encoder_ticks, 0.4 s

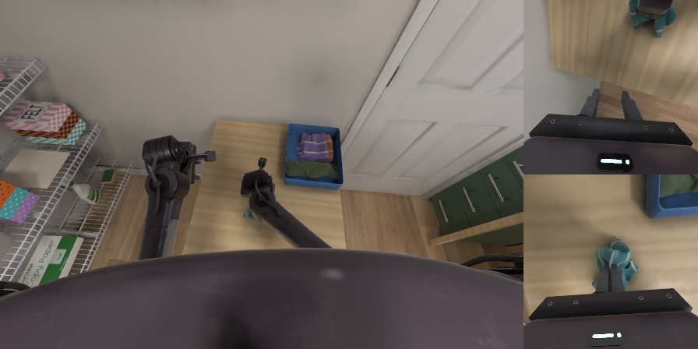R joints 5 -1 -43 82 30 -76 22, 439 -5 850, 22 -3 -98, -14 -99 0, 3. L joints -7 1 -8 118 17 -92 -103, 468 194 1011, 34 -5 -94, -94 5 -34, 40. Torso joints 895. Base. Camera 120 -2 1589, 49 -2 -87, -4 -100 0
2105,2041,1554,2977,2394,1185,2294,3,1974,2059,1961,3393,2244,1006,881,40,895,0,0,2048

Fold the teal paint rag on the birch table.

2105,2038,1556,2971,2392,1191,2294,2,1974,2059,1961,3393,2244,1006,881,40,895,0,0,2048
